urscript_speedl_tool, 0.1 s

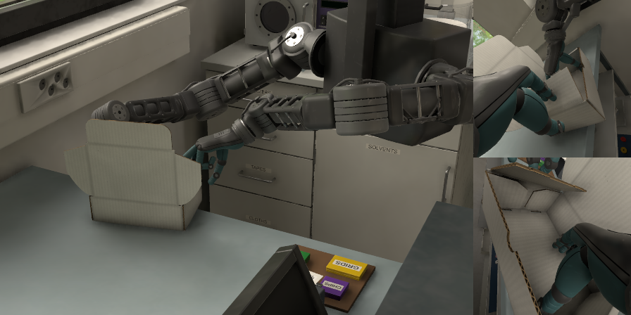R -260 844 1494, 0 100 -3, 46 -2 -89, 96, tips 15 -9 122, 21 106 124, 4 106 125, -12 106 122. L -88 764 1476, -29 95 -16, 95 30 6, 46, tips 16 -25 126, 22 -81 129, 6 -89 126, -10 -40 62. Base. Camera 859, 0 43 90, 100 1 0

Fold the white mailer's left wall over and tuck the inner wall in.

speedl(in_tool([0.000, 0.000, 0.000, 0.00, 0.00, 0.00]), a=5) # right
rq_move(0) # right
set_thumb([0.000, 0.000, 0.000]) # right
set_index([0.000, 0.000, 0.000]) # right
set_middle([0.000, 0.000, 0.000]) # right
set_ring([0.000, 0.000, 0.000]) # right
speedl(in_tool([-0.002, -0.031, 0.065, 0.09, -0.22, 0.28]), a=5) # left
rq_move(162) # left
set_thumb([-0.007, 0.120, 0.001]) # left
set_index([0.005, -0.016, -0.018]) # left
set_middle([0.000, 0.000, 0.000]) # left
set_ring([0.000, 0.000, 0.021]) # left
set_base([0.000, 0.000, 0.00])
